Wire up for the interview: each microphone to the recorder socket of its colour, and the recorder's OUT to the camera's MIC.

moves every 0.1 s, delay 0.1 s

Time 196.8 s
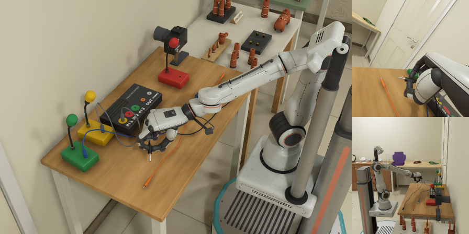C543 R474788523454588486416452476000t526551654i527580656m509564589r486561580l469559572e626712559

R491480540515487510500
R492480540515487510500
R492480541516487509500
R492481541516487508500
R492484540516488508500
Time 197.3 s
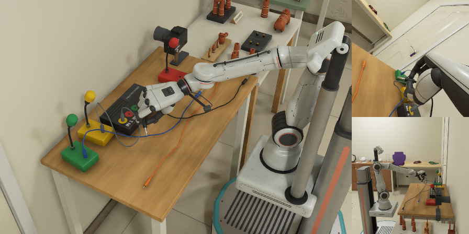C543 R468776546440580498436450442000t526551654i527580656m509564589r486561580l469559572e624712555

R492486539516488508500
R491490538516487507500
R489494537516486507500
R488501534516487507500
R487507531516487507500
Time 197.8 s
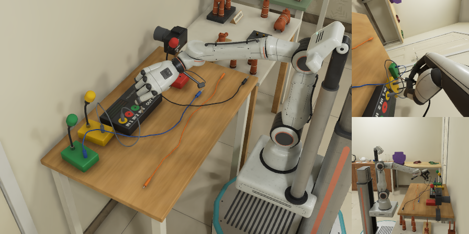C543 R463769568428570504461465415000t526551654i527580656m509564589r486561580l469559572e612711557

R486515527515486507500
R486521522515486507500
R487526516515487506500
R488525510513488506500
R491520505510491505500
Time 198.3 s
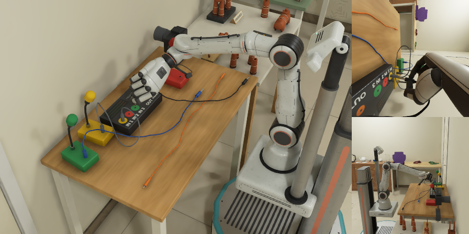C543 R455778582419558503489490401000t526551654i527580656m509564589r486561580l469559572e596713566

R495513502506495503500
R499506500503498501500
Rt502511495i501491495
Rt502507497i500494497m500501499r499501499
Rt502505498i500495498
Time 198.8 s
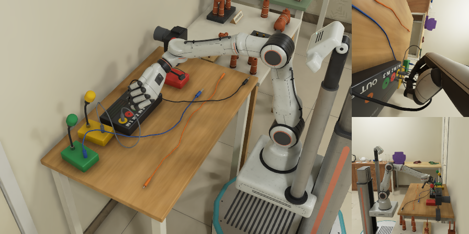C543 R452784583416554501499500400000t526551654i526580656m509564589r486561580l469559572e590714569

hold
Ri501495498
Rm500499501
hold
hold
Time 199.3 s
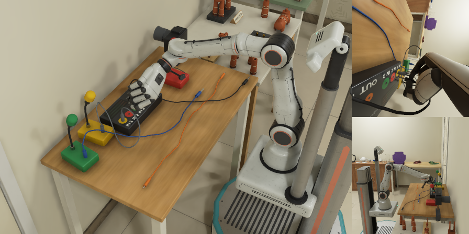C543 R452784583416554501499500400000t527550655i526580657m509564589r485562579l469560572e590714568

hold
R500505502501500502500
R500511504501500504500
R500511503501500504500
R499506500501500503500
R498503498
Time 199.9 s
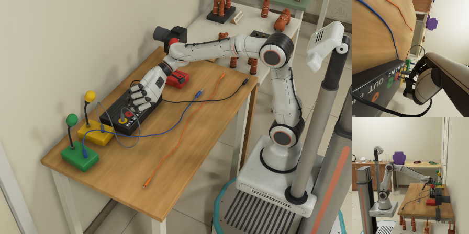C543 R452788584413550502499501400000t527550655i526580657m509564589r485562579l469560572e589714569

R498502498
R498502498
R498501499
R499501499
R500501499
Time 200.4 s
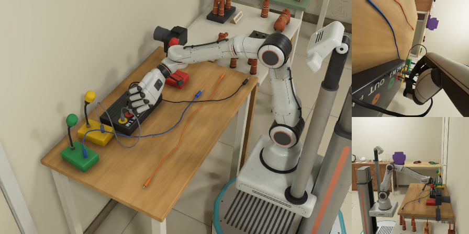C543 R450790583413550502499502400000t527550655i526580657m509564589r485562579l469560572e588715569

R501502500
R502503501
hold
R502500500
hold
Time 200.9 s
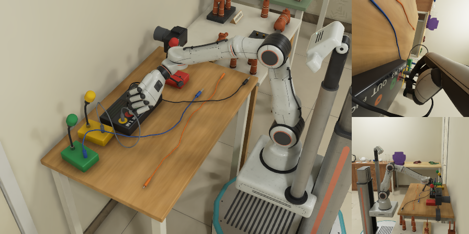C543 R450791583413550502499502400000t527550655i526580657m509564589r485562579l469560572e587715570

hold
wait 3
R501498499
hold
hold
Rt499506497
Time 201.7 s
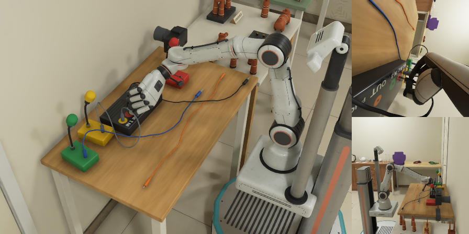C543 R450791583413550502499502400000t527550655i526580657m509564589r485562579l469560572e588715570

hold
Rt500507497i501493497r500499500l501500501
R502502500t501511495i502490494m500500501r500499501
R502504500t501512495i502489494
R502507500i502488494r500501500
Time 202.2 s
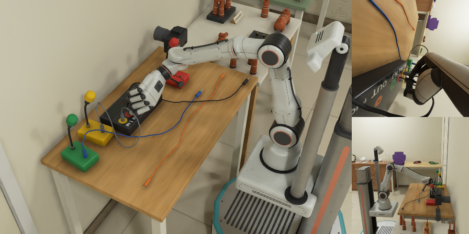C543 R450792583413550502499502400000t526551654i526580656m509564590r485561580l469560572e588715570

R502509500499500501500m500500499
R502513500498500500500t502513494i503487494
R501517501497500500500t503516492i503485492r500500499
R501519500497500500500t504518491i503482490
R502515500497500500500t505521489i504480488
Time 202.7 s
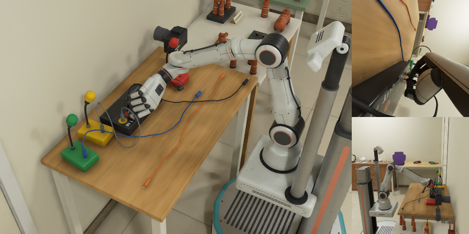C543 R451796583413549500499498400000t524551654i527580657m509564589r486561580l469560572e586716571

R502511500t506523487i501477485
Rt506525486i499476484
Ri505475483
Rt505526485
hold
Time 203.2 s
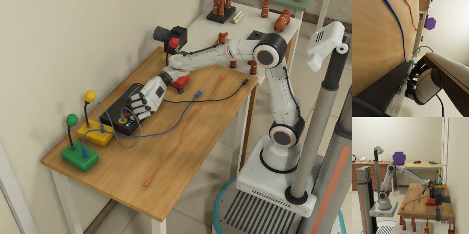C543 R451799583413549500499497400000t523551655i526580657m509564589r486561580l469559572e584716572

hold
Rt503525486
Rt502519490i503480488
R500501500502500499500t501507497i501493496
R500498500505500499500t500499500i500501500
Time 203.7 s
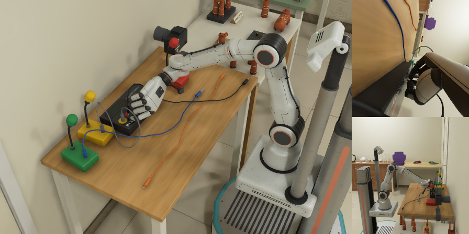C543 R451799583413549500499497400000t523551655i527580657m509564589r486561580l469559572e584716572

R500497500504500500500t500498500
R500496500t500497500i500502500
R499492500t500497500i500503500
R499487500t500495500i499507500m500499503r500499502l500499502
R499483500t501496500i499507500m500499508r500500505l500500504
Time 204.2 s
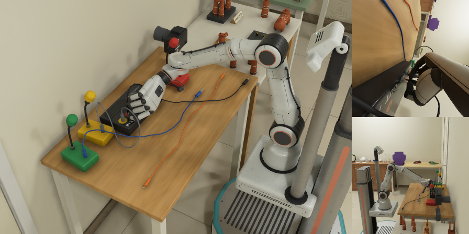C543 R450797583413549502499501400004t523548655i527583657m509564589r486561580l469559572e586716571

R499481500i499505500m500498510r500499506l501497507
R500483500i499501499m500499510r500499504l501499504
R500486499m499500508r500496506l501498506
Rr500497505l501499506
R501497500r500498505l501498504
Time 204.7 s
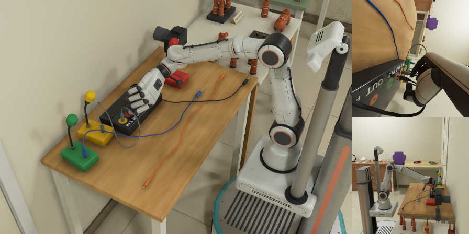C543 R449788583413549502499501400010t524544655i525588656m509561603r486558589l469556581e588715569

Rm500500501r500500503l500500502
Rt500505500i500495500m500500501r500500502l500500501
hold
Rt500504500i500495500r500500501
Rt500503500i500495500
Ri500495500
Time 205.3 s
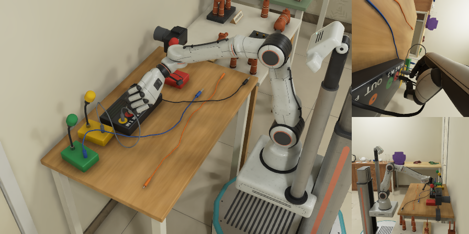C543 R449788583413549502499501400003t524549655i525585657m509561605r486557593l469556585e588715569

Rt500503500i501495500
Rt500503500i501494500
Rt500504500i501494500
Rt500504500i501495500
Rt502509495i502490494m500500499r500501498l501500498
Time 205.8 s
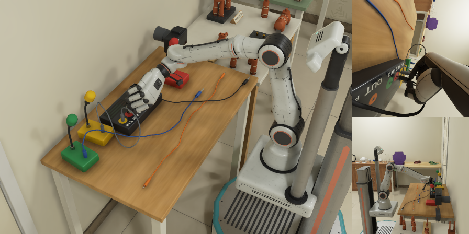C543 R450788583413549502499501400000t524552655i526578658m509561605r486557594l469556585e588715569

Rt503520489i504480487m500500496r500500496l501501496
Rt504528483i505473480m500500495r500500496
R501501500i506473481m500500495r500500496l501501496
R501505500m500500496r500500496l501501497
R502509499m500500496r500501496l501501497
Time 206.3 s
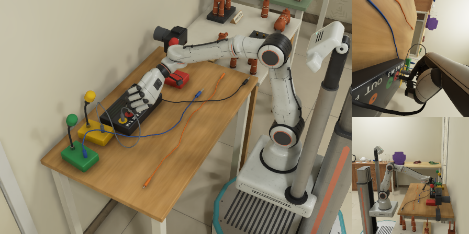C543 R449788583413549502499501400000t524554655i526577658m509562599r486557588l470557580e588715569

R503512499t505527484m500500496r500501496l500501497
R503515500m500500496r500501496l500500497
R503517500m500500496r499501496l500501497
R503518500m500500496r499501497l500501497
hold
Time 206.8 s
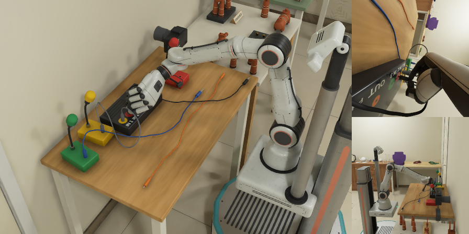C543 R449791583412548502498501400000t521555655i526576657m509562592r486558582l469559575e587715570

Ri506475483m500502498r500502498l500501498
hold
hold
R503503500
R503498501
R503497501
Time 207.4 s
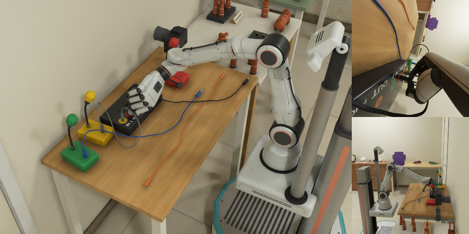C543 R449792583413549501499501400000t522555655i526576657m509564590r486560580l469560572e587715570

R503496501t506525485r499501499
Rt505518489i504483488m500500503r500500502l501499502
Rt503503497i501499496m500498510r500499505l501497507
Rt502491501i499511499m500499508r500497512l501498507
Rt501490501i498512500m500499511l500499504
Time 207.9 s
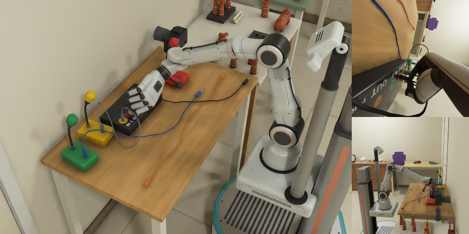C543 R449791583413549502499501400000t524554654i526578656m509562596r486559584l469557577e587715570

Rt500490501i498511501r500499507l500499502
Rt499496500i499504501l500500502
Ri500499500m500500502r500500502l500500502
R502499499t500499500i500500499l500500502
R506498499t500498500i500502500l501500502
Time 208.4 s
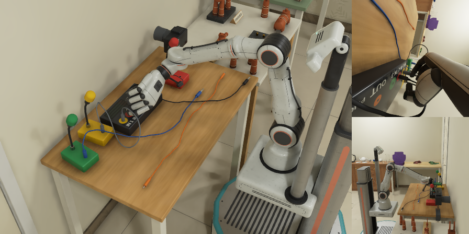C543 R450791583413549502499501400010t524544655i525589657m509561605r486557593l469557581e587715570

R512496500l501500502
R519493501l501499502
R522493501
R519494500
R514496499
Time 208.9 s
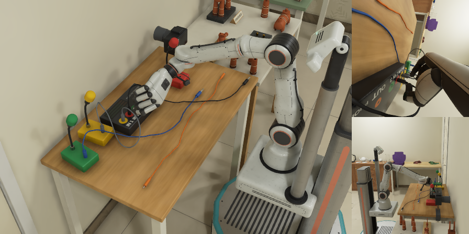C543 R458789583413549502499501400013t524542655i525591657m509561605r486557594l470556584e593713567

R508497500
hold
hold
hold
hold
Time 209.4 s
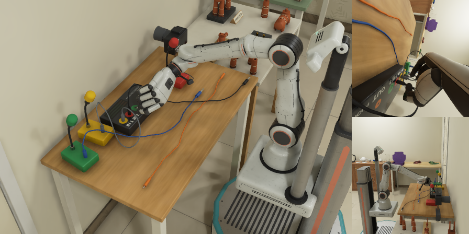C543 R460788583413549502499501400013t524542655i525591657m509561605r486557594l470556584e596713566

R511497500t500501500i500499500
R522493500
R532490501502498498500
R536490502504496494500
R531494504506493488500
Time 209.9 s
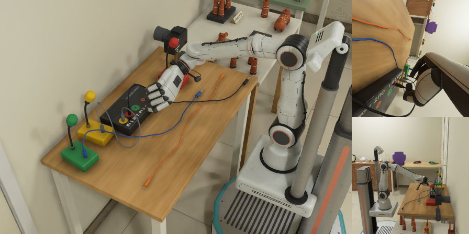C543 R471785583414551501501503400012t524543655i525590657m509561605r486557594l470556584e603711563

R525499507508490484500
R521503511510490482500
R521505513511490481500
R520506514510490481500
R519508514510490482500
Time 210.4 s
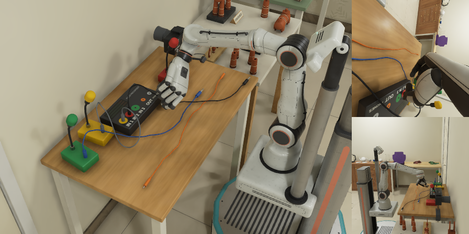C543 R485787587433574498521516404012t524543655i525590657m509561605r486557594l470556584e603711563

R519509514511490482500
R519508515511490481500
R519508516511491481500
R519509516511491482500
R518509516511491482500
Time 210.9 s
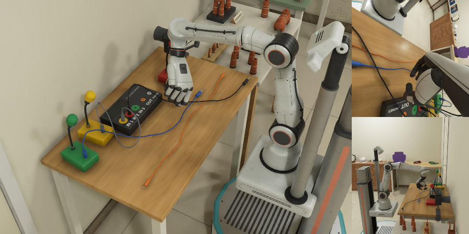C543 R497792596461592504545523414012t524543655i525590657m509561605r486557594l470556584e593713568

R518509515511490481500
R517509515511490481500
R517509515511491481500
R517509515511491482500
R517509515511491482500
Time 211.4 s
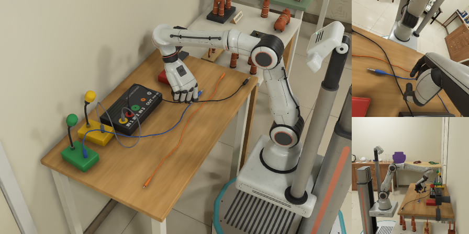C543 R509798605492598518567519428012t524543655i525590657m509561605r486557594l470556584e582717571

R516509515511491481500
R515509515510491481500
R514509514510491482500
R513509513509492484500
R509507509507495489500
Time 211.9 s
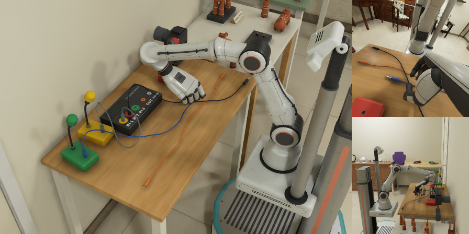C543 R518802614519591537582505443012t524543655i525590657m509561605r486557594l470556584e571721571

R506505505505497493500
R504501502503498496500
hold
hold
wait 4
R501501500
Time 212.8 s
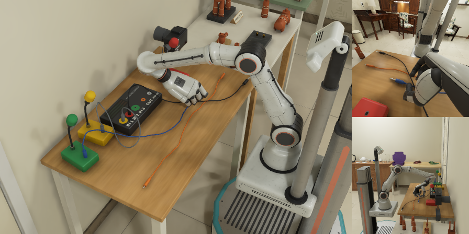C543 R521804616526586543585500447012t524543655i525590657m509561605r486557594l470556584e568723571

hold
hold
hold
R506500507
R510502514499500500500
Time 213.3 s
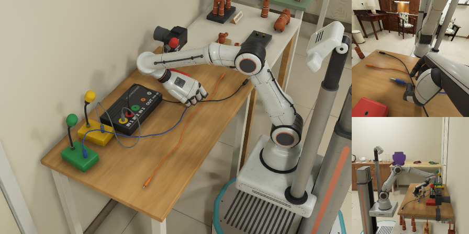C543 R521804616526586543585500447012t524543655i525590657m509561605r486557594l470556584e568724571

R512508518
R511514517
R508516511
R504514505
R502511502
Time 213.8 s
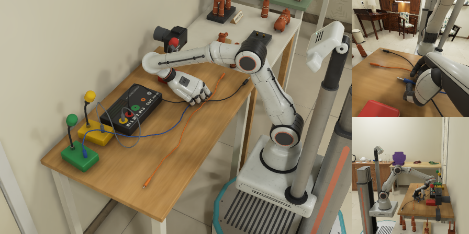C543 R526811624527587542585500447012t524543655i525590657m509561605r486557594l470556584e569724574

R502508501
R501504500
hold
hold
Rt500504500i500495500
hold
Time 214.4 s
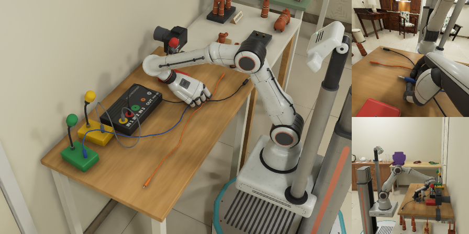C543 R526813624526587542585500447011t525543654i525590656m509561605r486557594l470556584e568724574

hold
Rt499503501i500496501
hold
Rt499503501i500496501
Rt499503500i501495500
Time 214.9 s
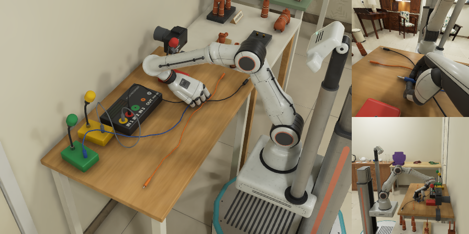C543 R526813624526587542585500447004t526547655i525583656m509561605r486557594l470556584e568724574

Rt499504500
Rt499501499i500499499
Rt499505497i500495497m500500497r500500497l500500498
Rt500510496i502491495m500499495r500500496l501500496
Rt500512495i502488494r500500496l501501496
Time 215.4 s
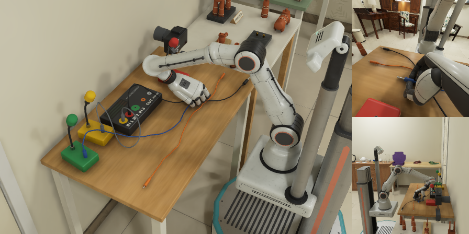C543 R526813625526587542585500447000t526549653i526580655m509561604r486557592l470556583e568724575

R501500500i502489495m500500495r500500496l501501496
R502496500t500512496m500500495r500500496l501501497
R502491499m500500495r500501496l500501497
R501487500t501510496i502491496m500500496r500501496l500501497
R500486500t500506498i501495498m500500496r500501496l500501497
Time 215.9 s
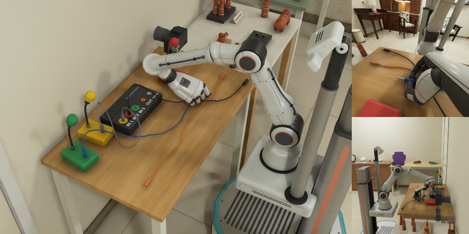C543 R526811624526587542585500447000t525550654i526579656m509561595r486558586l470558577e569724574

R501486500t500504498i500496498m500500496r500501496l500501497
R501487500m500501497r499501496l500501497
R501488500m500502498r499501497
R501492500m500502498r499502498
hold
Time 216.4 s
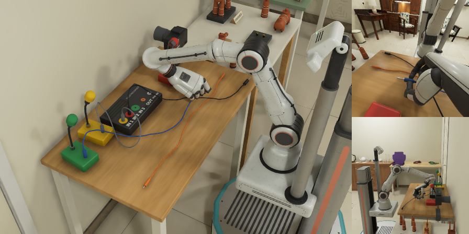C543 R526804624526587542585500447000t525550654i526580656m510562590r486559580l469559573e570722574

hold
hold
R500495498499502503500
R498490496497504507500
R494486493496505512500t500505498i501494497m500501500r500501499
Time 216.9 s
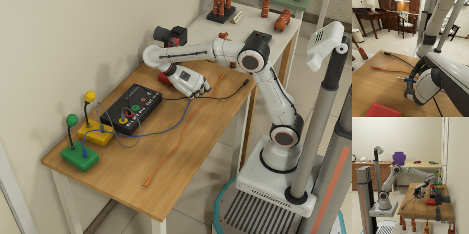C543 R526803624524588541584502445001t525550654i526580656m510563589r486560580l469559572e571722573

R489485491494507515500i501495497
R484483488493508517500
R479484487491509518500
R476485486491509518500t501507498i501493497
R474486485490509519500t501508497i501492496
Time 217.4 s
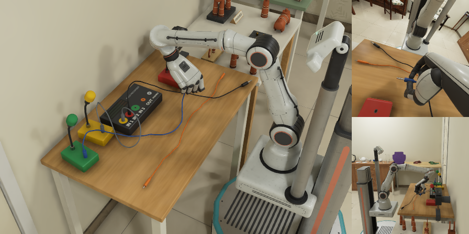C543 R516795617502596527572518433001t524550654i526580656m509564589r486561579l469559572e578719573

R472487484490509519500t502509496i502491495
R472487485490509518500t501512495i502489494
R470486485490509518500t501513495i502488494
R469486485490509519500
R469487485489509519500
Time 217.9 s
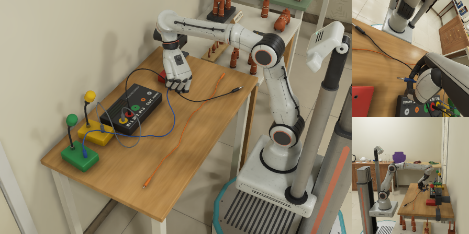C543 R497788608472595513551526418000t524551654i526579656m510564589r486561579l469559572e583717573

R469487485489509518500
R468488486489509518500
R468489486489509518500
R468491486489509518500
R468494487489509518500
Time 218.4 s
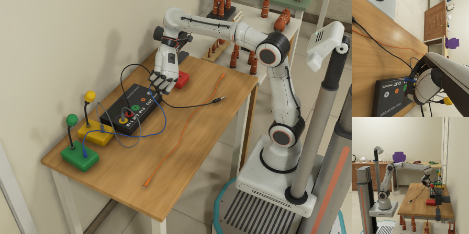C543 R478781600444583502527521406000t524551654i526579656m510564589r486561579l469559572e587716572

R470499488488510518500
R473504489488510518500
R477508491489509517500
R483511493490508515500
R490511496492506511500
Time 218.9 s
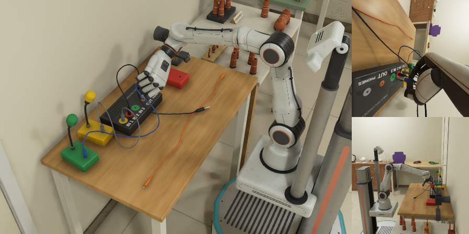C543 R461781594421562499505506400000t524551655i526579656m510564589r486561579l469559572e590715571

R496509498495504507500
R500505499498502504500t501511495i502489495
Rt502510496i502490496
Rt501506498i501494498m500500499r500501499l500501499
hold
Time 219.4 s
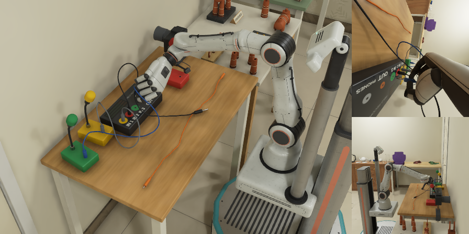C543 R458784593416554500500500400000t524550655i526579657m509564589r486561579l469559572e591714571

Ri501493497
Rt501507497r499500500l501499501
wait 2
R502505501498500501500
R502509501496500502500
R502509501495501502500t501508497m500500501
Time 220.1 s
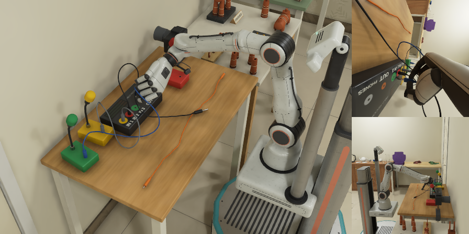C543 R459786593416554499500498400000t524550655i526579657m510564588r485561579l469559572e591714571

R500505500496501502500t501507497
R499503499
R498502498499499501500
R498501498
R498501498
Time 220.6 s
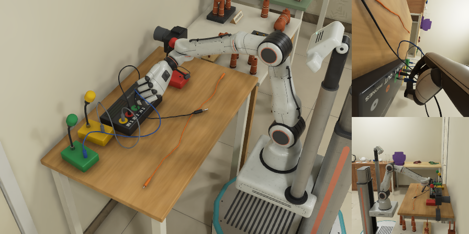C543 R458788593414551497500493400000t524550655i526579657m510564589r485561579l469559572e589715573

R498501498
R499502498
R500502499
R501501500
R501503501t501508497
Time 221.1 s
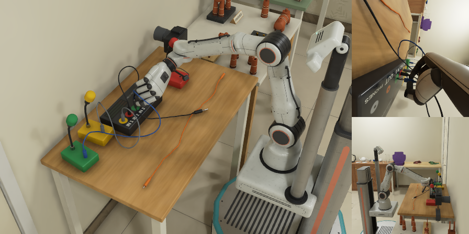C543 R457789592414551497500493400000t524550655i526579657m510564589r485561579l469559572e588716573

R502504501t502509496i502491495
Rt502510496i502490495
Rt501507497i501493497
hold
hold
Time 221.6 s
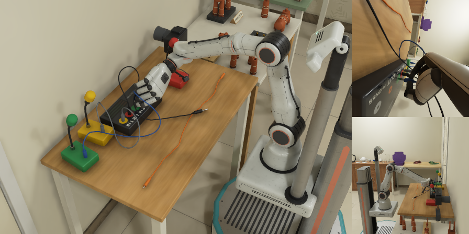C543 R457791592414551496500493400000t524550655i526579657m510564589r485561579l469559572e587716574

hold
hold
hold
R501498500
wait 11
R501502501t501508497i502491496
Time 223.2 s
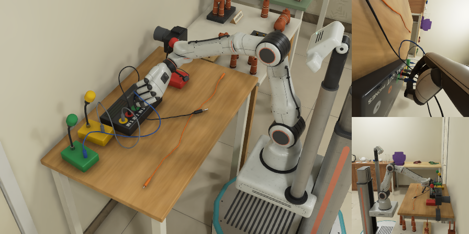C543 R457790592414551496500493400000t524550655i526579658m510564589r485561579l469559572e587716574

R500505501t501512494i502488493m500500501r500500501
R500509501t502513494i503487493
R501511501
Rt501509496i501493496m500499503r500499502l501499502
R501502500t500500498i499502498m499499508r501496505l501499505
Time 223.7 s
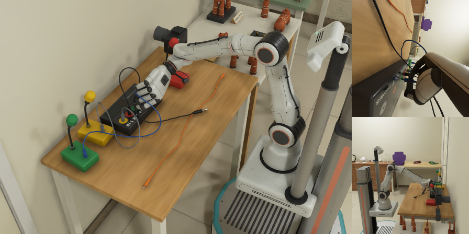C543 R456794593414551496500493400000t524551655i527579657m510564590r485561580l469559573e586716575

R501500500t500495500i498509500m499496512r500497511l502496508
R501498500t501494500i499509500m500499506r500498510l501498509
R500492500t501494501m500500503l500499506
R498485500t500498500m500500503r500500503l500500503
R497482500m500500503r500500502
